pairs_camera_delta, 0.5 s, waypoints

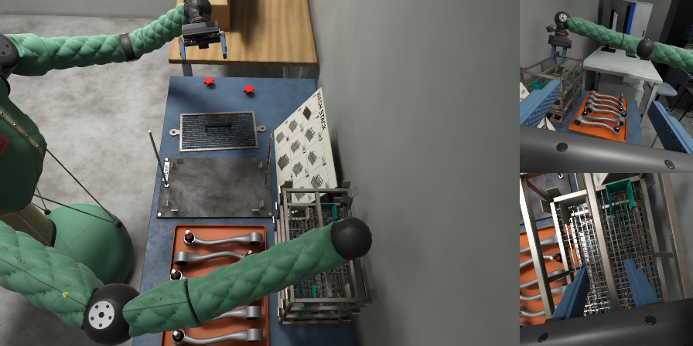R 172 171 956, -6 18 98, 100 0 6, 45. L -166 -347 1088, 16 88 -45, -99 15 -6, 110. Base. Camera 1221, 5 -53 -85

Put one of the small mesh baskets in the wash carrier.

R: position x=-2 y=+14 z=+32 rotation rx=+0.1 ry=+0.0 rz=+0.1 | L: position x=+0 y=+0 z=+0
